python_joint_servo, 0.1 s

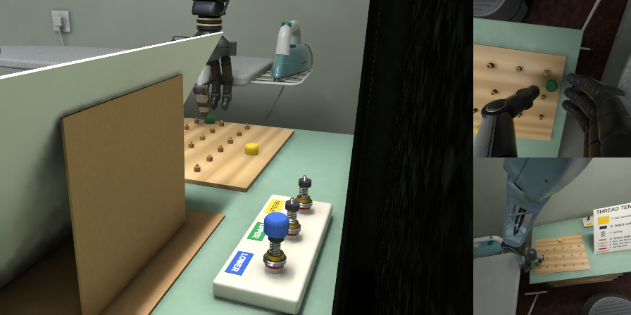R joints -29 49 25 100 -30 38 -18, 525 504 818, 0 1 -100, 2 100 1, 47, tips 0 -36 176, 30 34 178, 0 34 178, -30 33 178. Torso joints 496. Camera 843 -566 1077, -21 92 -34, 97 23 2
arm.servo_j([-0.510, 0.853, 0.431, 1.743, -0.532, 0.656, -0.317])
arm.gripper.move(0.047)
arm.move_thumb(0.000, -0.036, 0.176)
arm.move_index(0.030, 0.034, 0.178)
arm.move_middle(0.000, 0.034, 0.178)
arm.move_ring(-0.030, 0.033, 0.178)
torso.move(0.496)

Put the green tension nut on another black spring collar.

arm.servo_j([-0.521, 0.872, 0.422, 1.729, -0.540, 0.663, -0.318])
arm.gripper.move(0.033)
arm.move_thumb(0.000, -0.028, 0.176)
arm.move_index(0.030, 0.026, 0.178)
arm.move_middle(0.000, 0.025, 0.178)
arm.move_ring(-0.030, 0.024, 0.178)
